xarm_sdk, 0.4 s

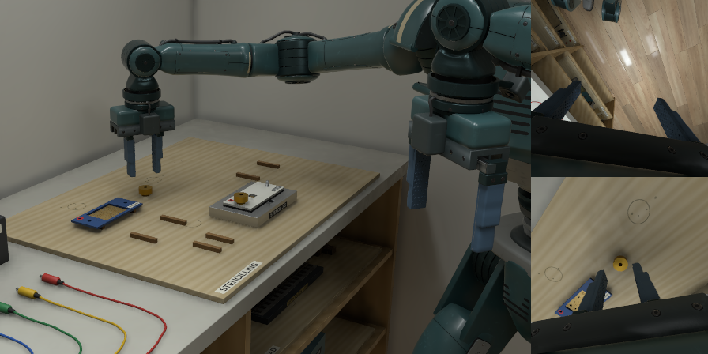R 489 -518 66, 0 0 -100, -99 -14 0, 40. L 342 238 245, 0 0 -100, 0 100 0, 110. Base. Camera 819 887 567, -36 -87 -34, -93 37 2
right.set_servo_cartesian([488.9, -517.7, 65.6, 179.9, -0.3, -82.0])
right.set_gripper_position(306)
left.set_servo_cartesian([341.6, 238.2, 245.5, -180.0, 0.0, -179.9])
left.set_gripper_position(850)
base.move(0.0, 0.0, 0.0)

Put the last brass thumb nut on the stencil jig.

right.set_servo_cartesian([488.1, -517.2, 45.2, 179.9, -0.3, -81.5])
base.move(-0.1, 0.0, 0.0)
